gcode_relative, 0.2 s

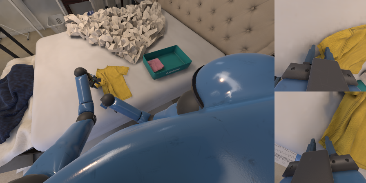R 444 73 35, 39 21 -90, 55 -83 5, 34. L 646 97 34, 13 -13 -98, 69 -70 18, 34. Base. Camera 88 -29 735, 42 -22 -88, -45 -89 0

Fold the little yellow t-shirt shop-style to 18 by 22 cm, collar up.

T1 G91 G1 X0.0 Y-0.1 Z-4.5
T2 G91 G1 X0.0 Y0.0 Z-3.6
